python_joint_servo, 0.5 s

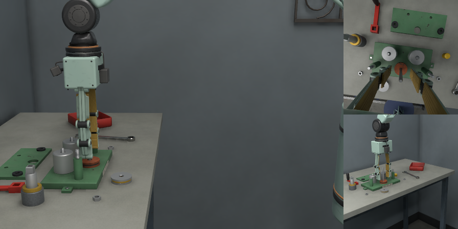R joints 50 47 94 0 40 4, 565 -642 75, 0 1 -100, -81 -58 0, 72. Torso joints 149. Base. Camera 1315 198 440, -78 -58 -25, -60 80 0
arm.servo_j([0.877, 0.819, 1.637, 0.004, 0.693, 0.070])
arm.gripper.move(0.072)
torso.move(0.149)
base.move(0.000, 0.000, 0.000)

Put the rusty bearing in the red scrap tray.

arm.servo_j([0.877, 0.849, 1.649, 0.002, 0.642, 0.072])
